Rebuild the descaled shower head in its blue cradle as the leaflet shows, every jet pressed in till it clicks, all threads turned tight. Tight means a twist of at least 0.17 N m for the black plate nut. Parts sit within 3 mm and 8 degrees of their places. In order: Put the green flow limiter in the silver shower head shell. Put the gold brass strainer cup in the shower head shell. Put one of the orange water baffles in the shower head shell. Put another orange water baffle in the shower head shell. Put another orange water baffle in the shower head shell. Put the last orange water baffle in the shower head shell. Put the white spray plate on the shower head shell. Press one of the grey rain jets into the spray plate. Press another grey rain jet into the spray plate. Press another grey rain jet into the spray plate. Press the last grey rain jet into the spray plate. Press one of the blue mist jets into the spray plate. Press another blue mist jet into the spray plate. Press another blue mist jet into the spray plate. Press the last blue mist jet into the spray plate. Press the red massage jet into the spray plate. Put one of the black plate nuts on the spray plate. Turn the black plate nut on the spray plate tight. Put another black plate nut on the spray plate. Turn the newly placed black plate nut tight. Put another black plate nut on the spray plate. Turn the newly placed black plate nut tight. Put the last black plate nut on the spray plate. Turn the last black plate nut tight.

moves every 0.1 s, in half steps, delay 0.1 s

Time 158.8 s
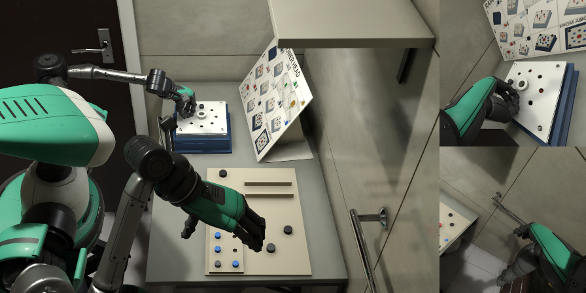C543 R500670375500600501600500502096t515488623i521606624m504606625r487607622l472604602e444688333 L471768570502600502438503421002t517461623i526436627m505453620r490457556l478459551e369719561

Lm501493503r500501501
Lt499499500i497508498m500495503
Li499503500m500498501r500499500
L500500500500502500500t500501500i500499500m500499500r500499499
Lt500502500
L500500500500500500500t500503500i500498499m500498500
Lt500503500i499498500m500497501
L500498500t500506500i499495499m500490501r500501501l500501501
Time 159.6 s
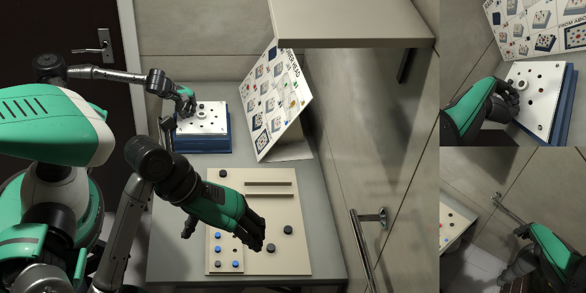C543 R500670375500600501600500502096t515488623i521606624m504606625r487607622l472604602e444688333 L471768570502600502438503422006t517464623i527434627m505451620r490457556l478459551e369719561

L500486500t499506501i498498499m501484504r500500503l501502503
L500478500t499505501i498500499m501482505r500501505l501502505
L504480501t499504501i498503499m502484504r500503505l500501503
L508488506i499503500m501496502r500502505l500500502
Lm500502500r500501504l500500502
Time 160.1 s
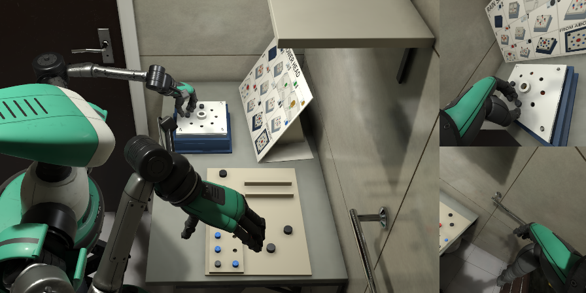C543 R500670375500600501600500501096t515488623i521606624m504606625r487607622l472604602e444688333 L471764571502600502438503422024t516471624i524434625m507430626r490460562l478461555e370719562

Li500501500
L500500500500498500500r500500502
Lm500501500r500500502l500500502
hold
Lt500499500i500503500m500502500l501500502
L503502500500502500500t500496500i500505500m500505500
